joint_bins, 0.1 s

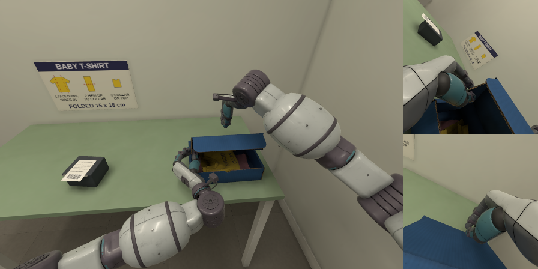R joints 86 37 -46 102 35 -83 50, 860 -164 997, 14 8 -99, 99 -8 14, 0, tips 21 50 153, 30 65 154, 6 63 154. L joints 71 21 -74 104 135 94 -5, 781 -14 911, 96 -28 0, -28 -96 0, 0, tips 21 -52 153, 30 -72 154, 6 -73 155. Torso joints 412. Base. Head -5 35. Camera 232 -8 1381, 82 -7 -57, -9 -100 0

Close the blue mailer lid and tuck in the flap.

128 125 125 122 127 130 122 0 128 128 128 128 128 128 128 128 128 128 128 128 128 128 128 128 0 128 128 128 128 128 128 128 128 128 128 128 128 128 128 128
